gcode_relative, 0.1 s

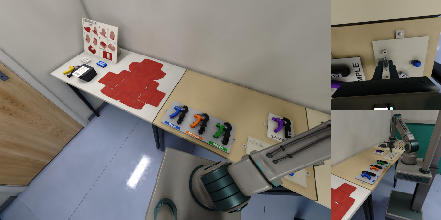R 344 -470 853, 0 -1 -100, -98 18 0, 16. Base. Camera -9 170 1563, 53 16 -84, 29 -96 0

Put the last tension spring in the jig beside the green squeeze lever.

G91 G1 X0.3 Y0.5 Z-2.1
